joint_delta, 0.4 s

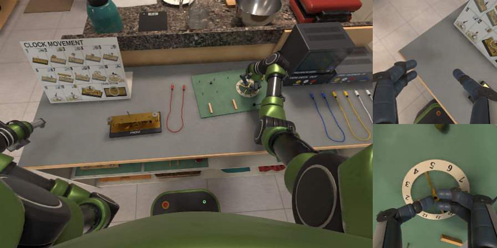R joints 20 34 58 34 -71 118, 686 -384 17, 0 -1 -100, -81 -59 0, 2, tips 0 -9 128, 12 11 131, -12 9 130. L joints 59 3 132 49 -106 91, 388 535 215, 39 38 -84, 70 -71 0, 67, tips 0 43 145, 12 -41 147, -12 -41 147. Torso joints 617. Base. Camera 96 -5 802, 44 -3 -90, -7 -100 0

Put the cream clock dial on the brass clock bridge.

R500498524496481514498t500502498i500497499m500498499 L500500500500500500499t500500500i500500500m500500500 B500500500
